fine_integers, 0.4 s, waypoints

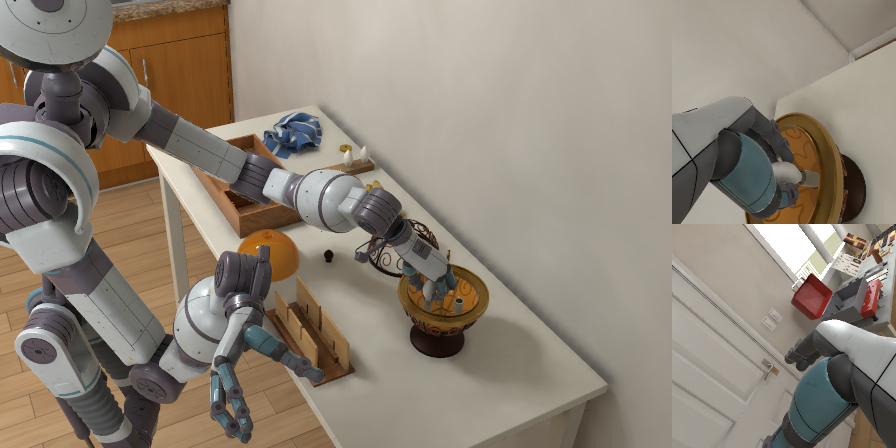R 490 -588 479, 69 -68 -25, -70 -72 0, 119, tips 21 -14 152, 30 130 154, 6 130 155. L 793 10 184, 17 32 -93, -89 45 0, 24, tips 21 -36 153, 33 -81 154, 9 -80 154. Base. Camera 557 -1369 1379, 1 80 -59, 100 1 2
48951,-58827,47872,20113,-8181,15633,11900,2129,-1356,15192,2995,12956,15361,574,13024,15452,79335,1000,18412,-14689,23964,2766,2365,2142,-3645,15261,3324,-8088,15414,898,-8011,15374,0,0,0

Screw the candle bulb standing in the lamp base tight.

48983,-58766,47870,20114,-8177,15625,11900,2124,-1353,15192,2996,12954,15362,572,13023,15453,79277,1209,18180,-5261,27194,919,803,2287,-4985,14911,3274,-7487,15260,898,-7334,15167,-7,7,-3
